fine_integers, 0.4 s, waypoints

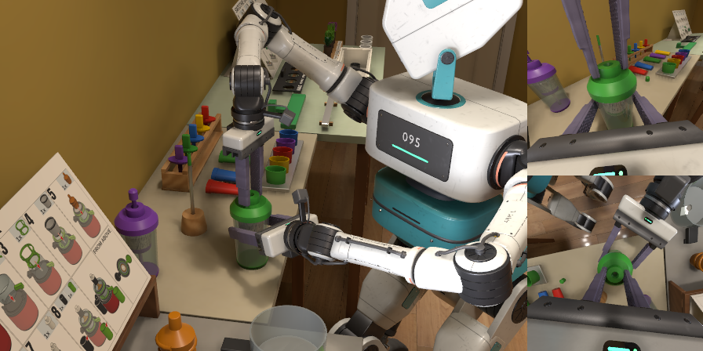R 432 -183 936, 0 0 -100, 92 39 0, 39. L 432 -186 854, 1 -94 -34, -100 -2 1, 77. Base. Camera 1133 820 1663, -52 -70 -49, -80 60 -1
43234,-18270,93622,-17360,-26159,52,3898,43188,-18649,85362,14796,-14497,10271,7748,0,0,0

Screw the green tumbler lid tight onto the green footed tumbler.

43244,-18293,93612,-17597,-26005,51,4980,43276,-18628,85381,14922,-14407,10369,7155,-18,3,0
